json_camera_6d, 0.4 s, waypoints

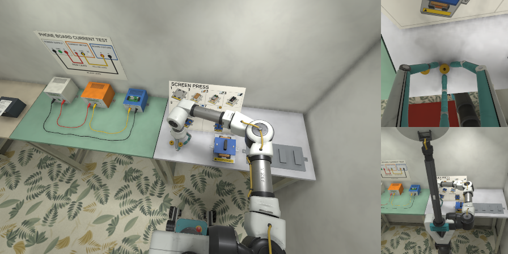R -61 103 1071, 0 50 87, 71 61 -35, 36, tips 0 -24 199, 21 12 200, -21 12 199. Base. Camera 996, 0 -50 -87
{"arm": {"position": [-0.061, 0.103, 1.071], "rotation": [0.701, -0.621, 0.350, 0.713, 0.608, -0.350], "gripper": 0.036, "thumb": [0.000, -0.024, 0.199], "index": [0.021, 0.012, 0.200], "middle": [-0.021, 0.012, 0.199]}, "base": [0.000, 0.000, 0.000]}

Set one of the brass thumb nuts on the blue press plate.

{"arm": {"position": [-0.061, 0.105, 1.072], "rotation": [0.702, -0.619, 0.353, 0.712, 0.609, -0.350], "gripper": 0.025, "thumb": [0.000, -0.017, 0.199], "index": [0.014, 0.008, 0.200], "middle": [-0.014, 0.008, 0.199]}, "base": [0.000, 0.000, 0.000]}
